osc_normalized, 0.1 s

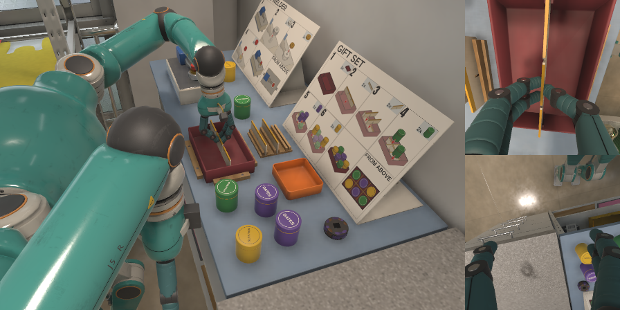R 292 -294 1071, 0 0 -100, 0 100 0, 126, tips 0 -75 146, 12 74 147, -12 74 147. L 409 207 918, 8 2 -100, -98 -18 -8, 0, tips 0 8 145, 12 -7 146, -12 -7 146. Base. Camera 338 -568 1517, 11 75 -65, 99 -14 0

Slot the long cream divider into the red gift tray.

[0.000, 0.000, 0.000, 0.000, 0.000, 0.000, -1.00, 0.000, 0.000, 0.000, 0.000, 0.000, 0.000, 0.000, 0.000, 0.000, -0.001, 0.000, -0.027, 0.000, 0.000, 0.000, 1.00, 0.000, 0.000, 0.000, 0.000, 0.000, 0.000, 0.000, 0.000, 0.000, 0.000, 0.000, 0.000]
